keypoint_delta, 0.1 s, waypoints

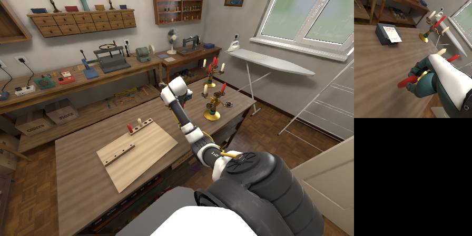R 35 483 603, 2 100 6, 36 -6 93, 12, tips 15 33 124, 21 61 127, 4 59 126, -10 40 66, -21 39 59. Base. Head -37 46. Camera 696, 0 72 69, 100 0 0

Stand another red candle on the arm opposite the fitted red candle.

R601459509508500519507500494t503522492i499487495m500495498r500500500l500500499 B500499500 E505500
